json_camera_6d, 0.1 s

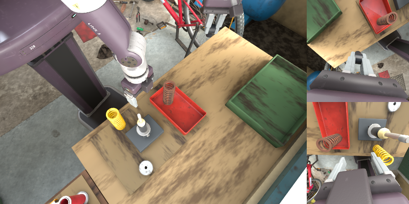R -43 -29 596, 4 41 91, -58 75 -31, 78. L 196 -248 570, 3 41 91, -100 -5 5, 20. Base. Camera 721, -4 -41 -91
{"right": {"position": [-0.043, -0.029, 0.596], "rotation": [0.812, 0.519, -0.268, -0.583, 0.750, -0.313], "gripper": 0.078}, "left": {"position": [0.196, -0.248, 0.570], "rotation": [-0.066, 0.910, -0.408, -0.997, -0.049, 0.051], "gripper": 0.020}, "base": [0.000, 0.000, 0.000]}

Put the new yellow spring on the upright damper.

{"right": {"position": [-0.091, -0.004, 0.588], "rotation": [0.811, 0.522, -0.262, -0.584, 0.746, -0.321], "gripper": 0.078}, "left": {"position": [0.196, -0.248, 0.570], "rotation": [-0.066, 0.911, -0.408, -0.997, -0.049, 0.052], "gripper": 0.000}, "base": [0.000, 0.000, 0.000]}
